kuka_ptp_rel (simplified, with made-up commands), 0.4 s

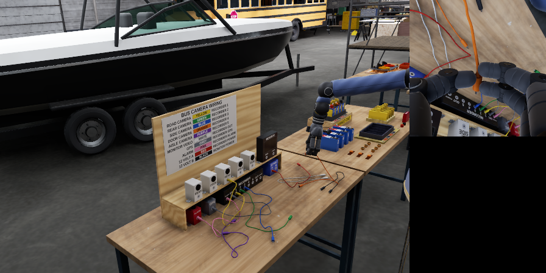R joints 96 102 -105 111 -70 1 -3, 486 -715 220, 19 13 -97, -23 97 9, 3, tips 0 -14 159, 15 9 159, -15 13 161. Torso joints 908. Base. Camera 553 1134 1012, 26 -90 -35, -97 -26 -5

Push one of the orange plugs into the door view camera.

PTP_REL {A1 6.72, A2 4.33, A3 7.24, A4 2.34, A5 -5.39, A6 5.62, A7 10.99}
GRIP(0.0)
SET_torso({t1 3.7})
